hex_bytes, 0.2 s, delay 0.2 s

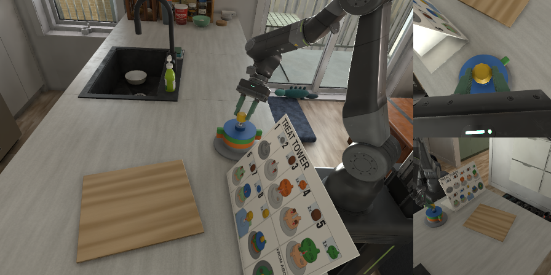R 160 549 779, -36 77 -52, -82 0 57, 37. Base. Camera 697, 3 65 76, 100 -5 0

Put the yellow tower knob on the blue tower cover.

7EB7FD81C800800800C17800800800
